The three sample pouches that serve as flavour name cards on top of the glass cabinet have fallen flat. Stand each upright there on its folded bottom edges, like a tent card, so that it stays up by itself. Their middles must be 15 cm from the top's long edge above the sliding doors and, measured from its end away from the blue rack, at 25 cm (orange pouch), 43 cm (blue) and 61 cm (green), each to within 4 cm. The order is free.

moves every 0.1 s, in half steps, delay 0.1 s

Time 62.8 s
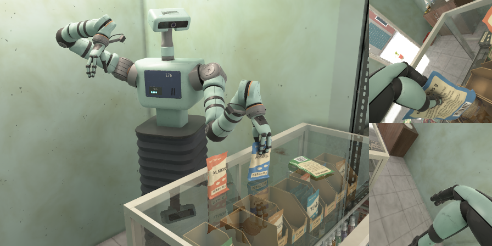C518 R414551585500600500464500407080t513490603i518589604m503590605e363519653 L558606501500600500462500592000t513469605i518457606m504459606e529612571

L492488523500488500500
L489494529500482500500
L487496532500480500500
L486496534500480500500
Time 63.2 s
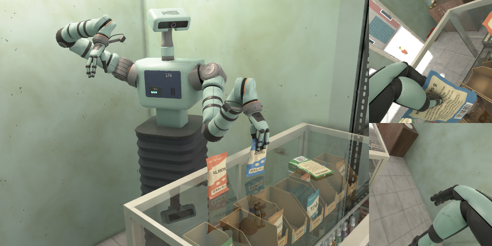C518 R414551585500600500464500407080t513490603i518589604m503590605e363519653 L556605506500600499452500588000t514470605i518457606m504459606e524613573

L488496533500480500500
L491496530501482498500
L493500522503488499500
L494504513502492501500
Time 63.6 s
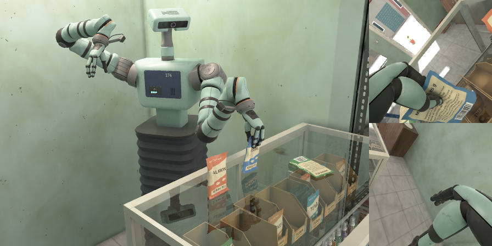C518 R413551585500600500464500407080t513490603i518589604m503590605e363519653 L554605512500600499440501580000t513470605i518458606m504460606e519615575

L498506506e506510506
L501506503e510510506
L502504504
L501502503
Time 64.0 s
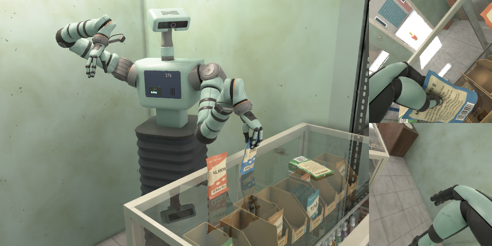C518 R414551585500600500464500407080t513490603i518589604m503590605e363519653 L553607513500600500438500578000t513470605i518458605m504460606e519616577

hold
hold
L501498503
hold
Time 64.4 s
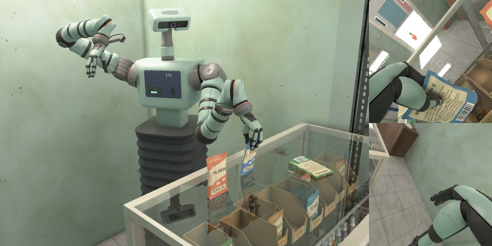C518 R413551585500600500464500407080t513490603i518589604m503590605e363519653 L553607513500600500438500578000t513470605i518458605m504460606e520617577

hold
hold
hold
L502498504
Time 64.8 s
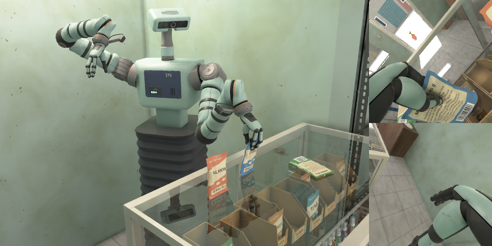C518 R413551585500600500464500407080t513490603i518589604m503590605e363519653 L554607513500600500438500578000t513470605i518458605m504460606e520617577

hold
hold
hold
hold
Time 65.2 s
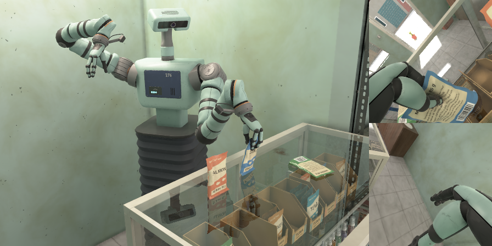C518 R413551585500600500464500407080t513490603i518589604m503590605e363519653 L554607513500600500438500578000t514470605i518458605m504460606e520617577

hold
hold
hold
hold
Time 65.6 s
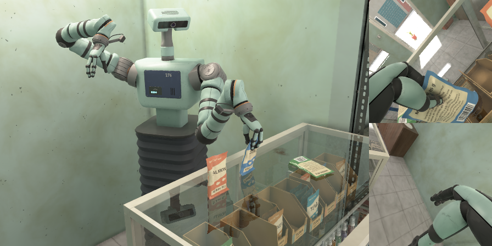C518 R413551585500600500464500407080t513490603i518589604m503590605e363519653 L554607513500600500438500578000t514470605i518458605m504460605e520617577

hold
hold
hold
hold
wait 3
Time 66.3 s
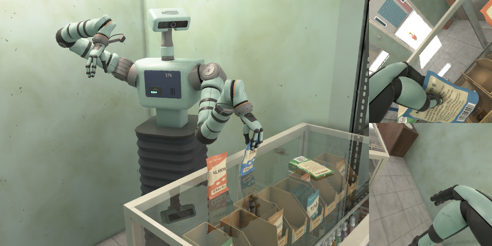C518 R413551585500600500464500407080t513490603i518589604m503590605e363519653 L554607513500600500438500578000t515470605i518458606m504462604e520617577

hold
hold
hold
hold
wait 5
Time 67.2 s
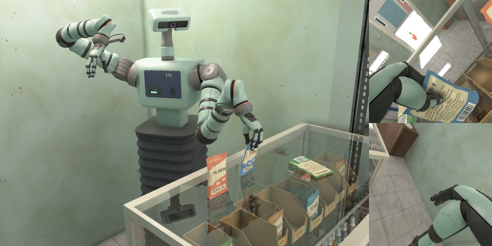C518 R413551585500600500464500407080t513490603i518589604m503590605e363519653 L554607513500600500438500578000t515469605i518457606m504462604e520617577

hold
hold
hold
hold
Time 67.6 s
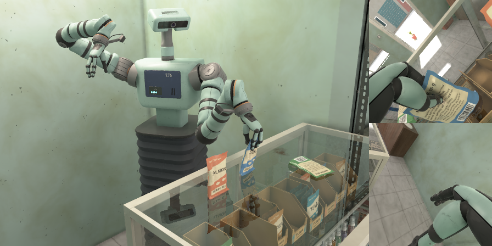C518 R413551585500600500464500407080t513490603i518589604m503590605e363519653 L554607513500600500438500578000t515469605i518457606m504462604e520617577

hold
hold
L497496505500506500500
L493496507500514500500
L492498509500516500500
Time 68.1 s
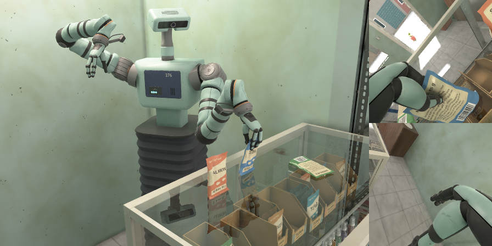C518 R413551585500600500464500407080t513490603i518589604m503590605e363519653 L553607514500600500442500582000t515469605i518457606m504462604e519617577

L493498507500514500500
L495498504499510502500
L498498503
hold
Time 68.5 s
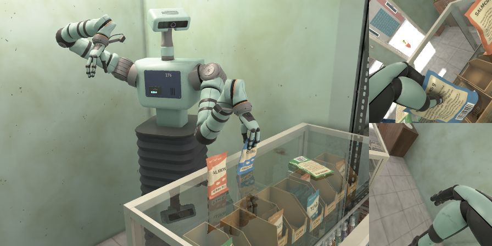C518 R413551586500600500464500407080t513490603i518589604m503590605e363519653 L552607514500600500448500586000t514469605i518457606m504462604e519617578

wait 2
Lt499495499i500503499m500497501
Lt498508501i500489502m499483503
Lt498523500i500474501m499468502
Lt499527499i500471500m500467500
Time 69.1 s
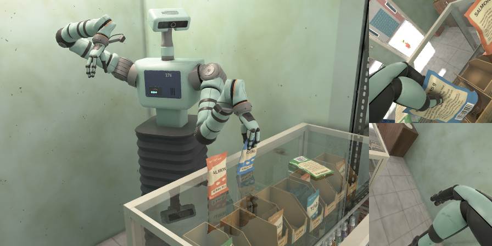C518 R413551585500600500464500407080t513490603i518589604m503590605e363519653 L552607514500600500448500586007t514473605i518453607m503453606e519617578

Li499478498m500479499
Lt500511499i500487498m500490499
hold
Li500497499
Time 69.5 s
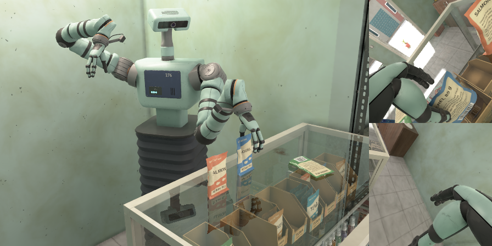C518 R414551585500600500464500407080t513490603i518589604m503590605e363519653 L552607514500600500448500586058t513496605i518426606m503426606e519617578

hold
hold
hold
hold
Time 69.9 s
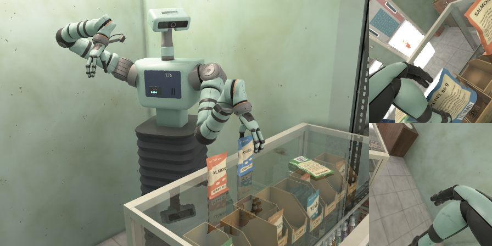C518 R413551585500600500464500407080t513490603i518589604m503590605e363519653 L552607514500600500448500586060t513498604i518424605m503425606e519617578

hold
hold
hold
hold
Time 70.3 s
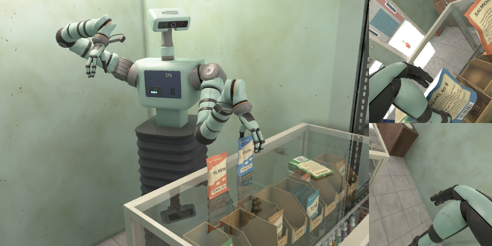C518 R413551585500600500464500407080t513490603i518589604m503590605e363519653 L552607514500600500448500586061t513498605i518424605m503425606e519617578

hold
hold
hold
hold
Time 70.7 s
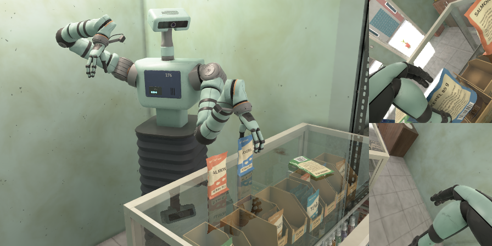C518 R413551585500600500464500407080t513490603i518589604m503590605e363519653 L552607514500600500448500586061t513498605i518424605m503425606e519617578

hold
hold
hold
hold
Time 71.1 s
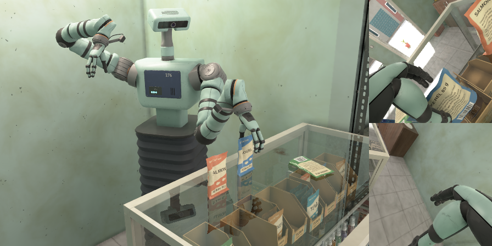C518 R413551585500600500464500407080t513490603i518589604m503590605e363519653 L552607514500600500448500586061t513498605i518424605m503425606e519617578

Lt500503500i500497500m500496500
Lt500508500i500491500m500491500
Lt500511499i500491500m500488499
hold
Li500496499
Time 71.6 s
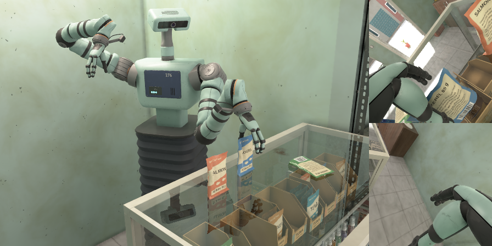C518 R413551585500600500464500407080t513490603i518589604m503590605e363519653 L552607514500600500448500586081t513507604i518415605m503414605e519617578

hold
hold
Li500499500
hold
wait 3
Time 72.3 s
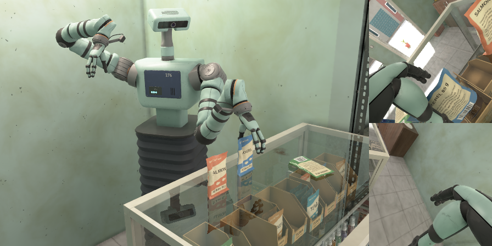C518 R413551585500600500464500407080t513490603i518589604m503590605e363519653 L552607514500600500448500586081t513509604i518412605m503412605e519617578

L502476504
L505454503
L510444504499504497500
L516444505499510497500t500494501m500504500
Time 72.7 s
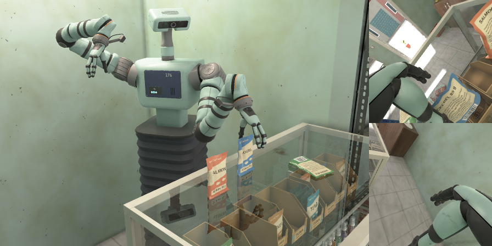C518 R413551585500600500464500407080t513490603i518589604m503590605e363519653 L553600514500600500449500586081t513509604i518412605m503412605e517612574

L520454506499520497500t500488501i500506501m500510501
L523466505498530496500t500485501i500510501m500513501
L526474504498534496500t500488500i500512500m500513500
L529478507498536496500t500496500i500511500m500505500
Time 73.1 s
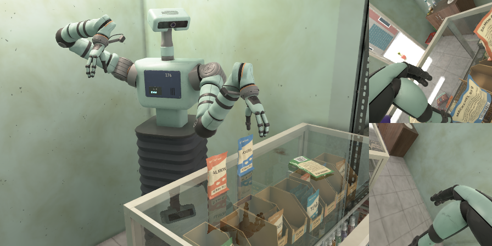C518 R413551585500600500464500407080t513490603i518589604m503590605e363519653 L558592515502600498468502595059t513495605i518422606m503425605e519605569

L532482509498536496500t500497500i500504500m500504500e521478482
L533484507498536496500t500498500m501500500
L538488508498536496500t500493500i500501500m500502500e513466480
L540490509498536496500t500499500e504454479
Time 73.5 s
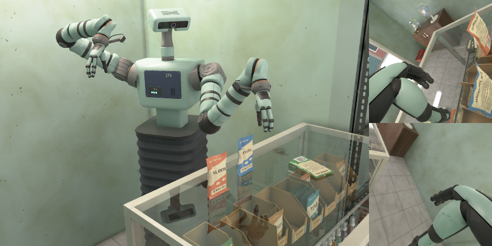C518 R414551585500600500464500407080t513490603i518589604m503590605e363519653 L565589516504600496496504600051t513491605i518427606m504428605e522599564

L543496511499536494500t500498500e504450479
L546498510499536494500t500502500i500502500m500501500e511448479
L547502509498536496500t500502500e517448480
L548504510498534496500e524446482
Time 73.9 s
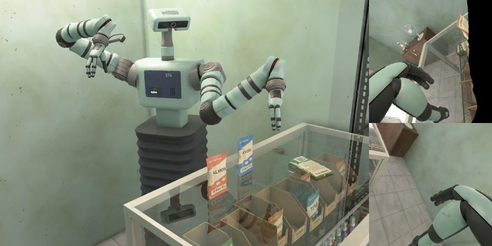C518 R413552585500600500464500407080t513490603i518589604m503590605e363519653 L575590517505600493524506597049t513491605i518429605m503429605e525587560

L550508511499534494500e533452485
L550512511499536494500e538454489
L548516510499536494500e543458492
L547520511499536494500e547468497
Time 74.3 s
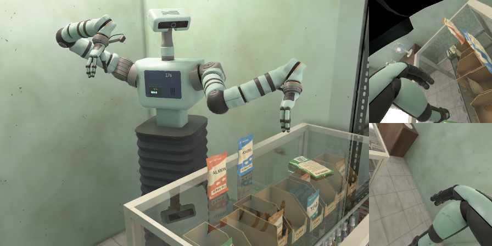C518 R414551585500600500464500407080t513490603i518589604m503590605e363519653 L588594519506599490553505585050t513492605i518429605m503429605e533576557

L546524510498536496500e552474500
L544526509496536495500e553478503
L541532510497536493500e551488506
L537536509499534494500e551496509
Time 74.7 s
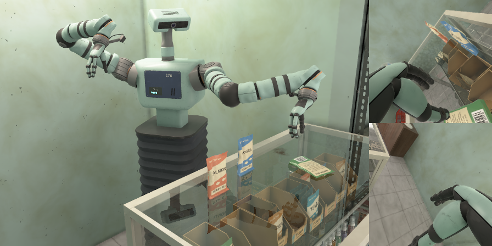C518 R414551585500600500464500407080t513490603i518589604m503590605e363520653 L597600520506599486572505569050t513492605i518429605m503429605e545571557

L531542508498534496500e549508512
L525544509498534496500e544512514
L517542506498526496500e533516512
L511538505498518496500e522522510
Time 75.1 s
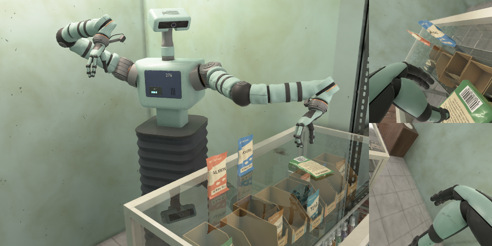C518 R414551585500600500464500407080t513490603i518589604m503590605e363519653 L603611521505599484587504550050t513492605i518429605m503429605e555573560

L504536505e508520505
L500532504e503518502
L500516504
hold
